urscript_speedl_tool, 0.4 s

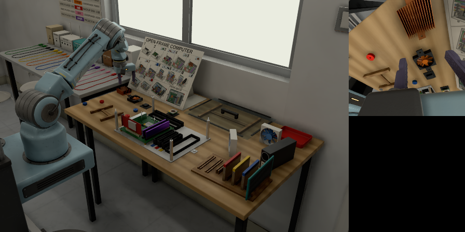R -275 654 1636, 0 100 0, 87 0 49, 65. Base. Camera 742, 0 46 89, 100 0 0

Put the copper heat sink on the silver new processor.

speedl(in_tool([0.096, 0.004, 0.059, 0.00, 0.01, -0.46]), a=5)
rq_move(24)
set_base([0.000, 0.000, 0.000])
